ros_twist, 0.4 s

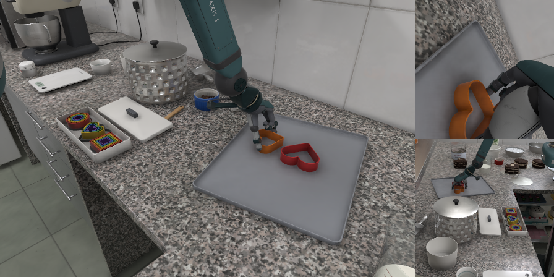R 690 -15 31, 12 -30 -95, 92 38 -1, 55, tips 15 -1 124, 15 95 125, 6 44 74. Base. Camera 190 -519 498, 43 71 -56, 84 -53 -3

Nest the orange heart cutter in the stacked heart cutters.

twist: {linear: {x: 0.000, y: 0.000, z: 0.000}, angular: {x: 0.00, y: 0.00, z: 0.00}}
gripper: {position: 0.035}
thumb: {thumb_x: 0.000, thumb_y: 0.020, thumb_z: 0.000}
index: {index_x: 0.000, index_y: -0.021, index_z: 0.000}
middle: {middle_x: 0.000, middle_y: 0.001, middle_z: -0.005}
cmd_vel: {linear: {x: 0.000, y: 0.000}, angular: {z: 0.000}}
